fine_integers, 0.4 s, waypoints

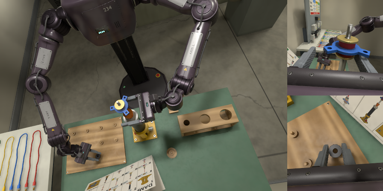R 626 -343 759, 29 49 -82, 86 -51 0, 29. L 564 -37 1133, -10 -99 -4, -100 10 0, 90. Base. Camera 820 118 1745, -44 -8 -89, 25 94 -21
62632,-34331,75864,-23885,-13534,-7489,2939,56355,-3652,113255,11632,-12795,11175,8978,0,0,0

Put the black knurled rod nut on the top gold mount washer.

61657,-32614,85443,-23775,-13622,-7525,0,56290,-3657,113270,11615,-12792,11203,2745,-14,-19,-2
